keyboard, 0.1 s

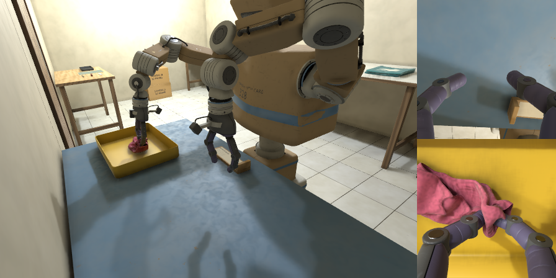R -295 396 831, -14 98 -10, 54 -1 -84, 1, tips 0 -6 146, 0 12 147. L 20 328 530, 0 100 1, -62 -1 78, 46, tips 0 31 146, 0 -31 146. Base. Camera 450, -2 43 90, 100 5 0

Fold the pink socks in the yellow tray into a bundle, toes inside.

R> a8 r5 w11 k3 e1 l2 x1 L> w1 x1
